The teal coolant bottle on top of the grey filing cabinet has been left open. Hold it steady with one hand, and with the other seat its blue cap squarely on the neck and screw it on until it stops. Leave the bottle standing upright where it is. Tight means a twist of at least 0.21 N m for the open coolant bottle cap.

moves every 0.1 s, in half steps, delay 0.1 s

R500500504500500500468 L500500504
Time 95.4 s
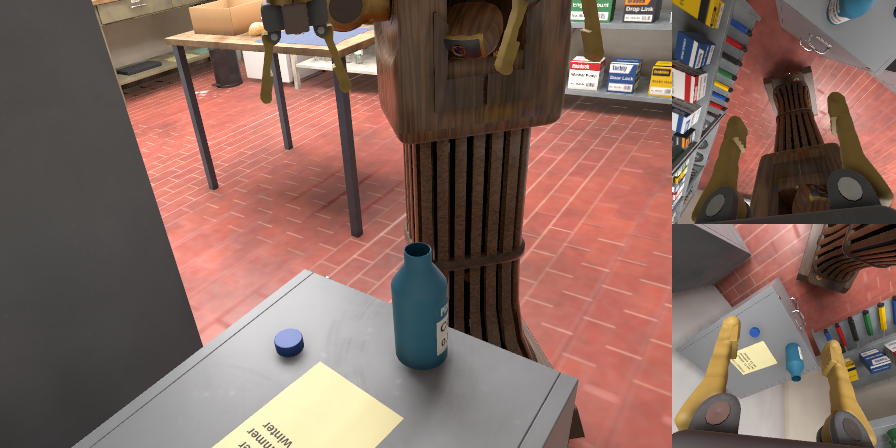C530 R483556439500600502599500510100e523458491 L562549418501600500401501490100e602466481

R495504493500494500500 L498506500494508501500
R489514473500482500500 L493518495486522500500
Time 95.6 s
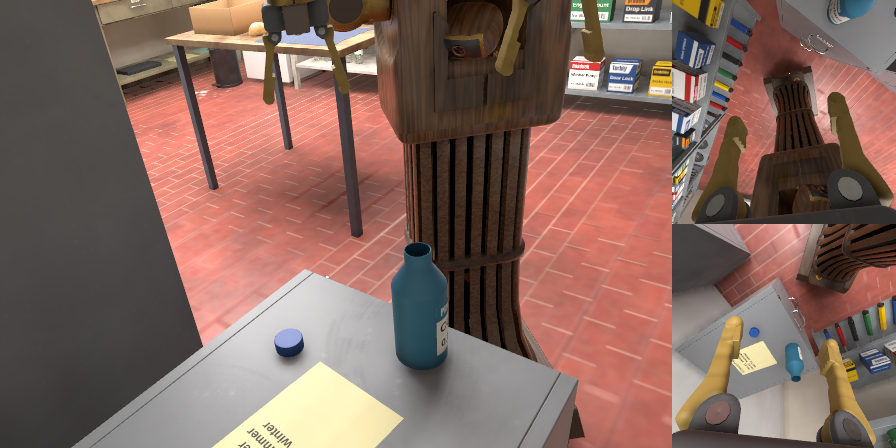C530 R483556439500600502599500510087e523458491 L562549418501600500401501490100e602466481

R481526448500468500500 L486534488476542501500
R475540427498454500500 L479548480466560502500
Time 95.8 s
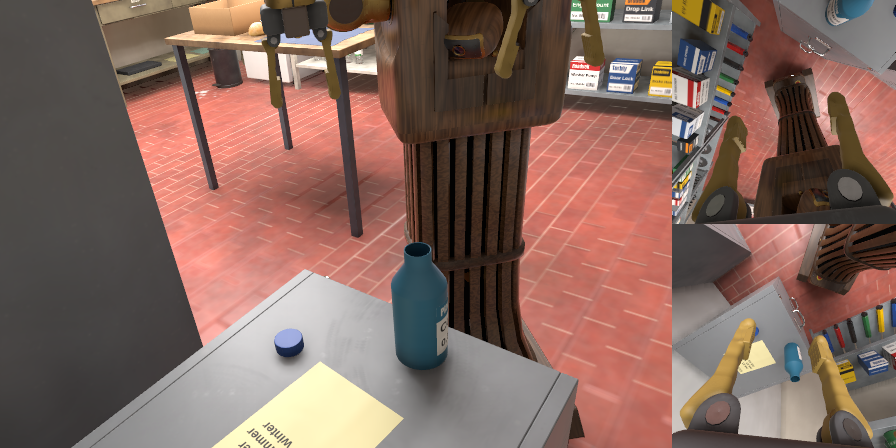C530 R481558436500600502598499517068e520458487 L561551417500600495400500499100e601466482

R471550415498446500500 L475560477461570507500
R470558409498442500500 L471564475457576511500
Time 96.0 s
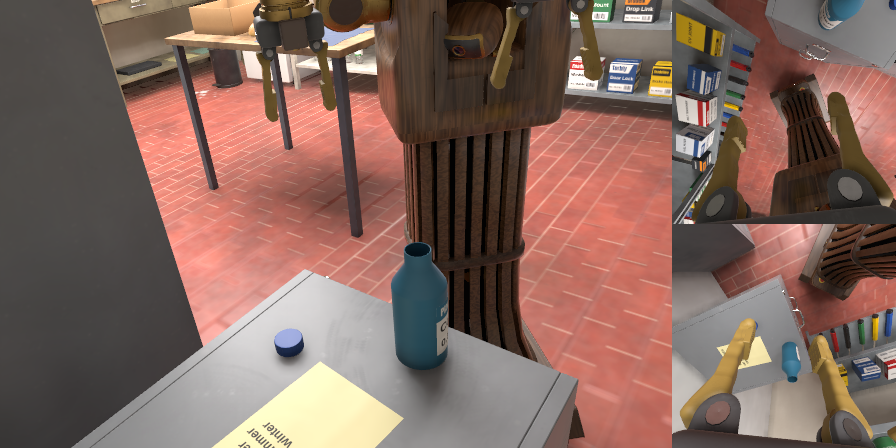C530 R479561429500600502595499531068e514459481 L560556415498599485401500517100e602466482

R468562409498440500500 L468568474456576516500
R469568411498438500500e433566385 L466570474454576520500
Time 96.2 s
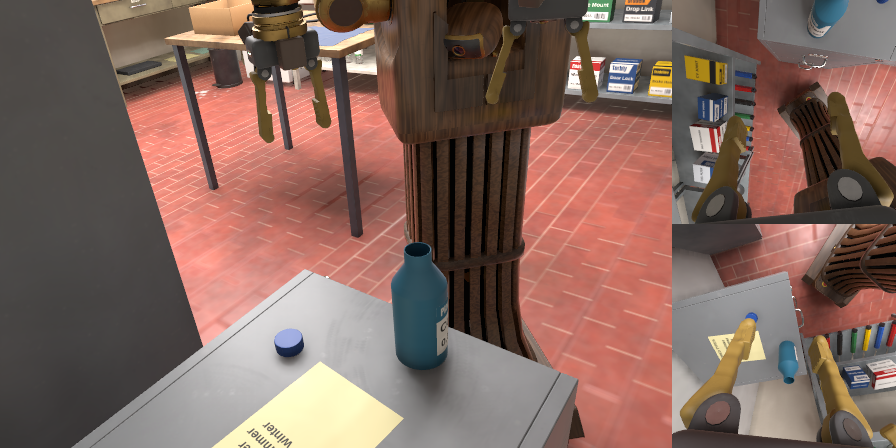C530 R478565424500600502591499542068e511460478 L558560413492597477405500532100e602466481

R469572415498438500500e436574389 L462574472453574528500
R471578417498438500500e440582395 L458576473454572534500
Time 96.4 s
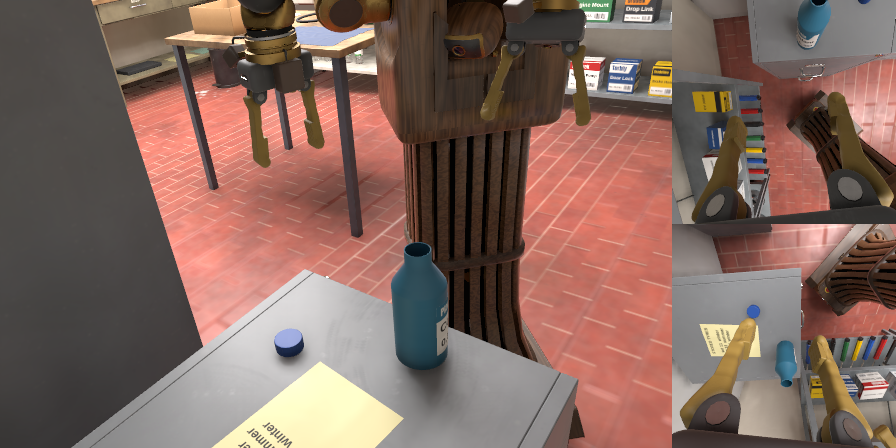C530 R475572415500600502580499560068e503466468 L555567410478592467417500555100e605468478

R474582423498438500500e441588399 L454580473457568542500
R475588427496440499500e444596404 L450586474458564548500
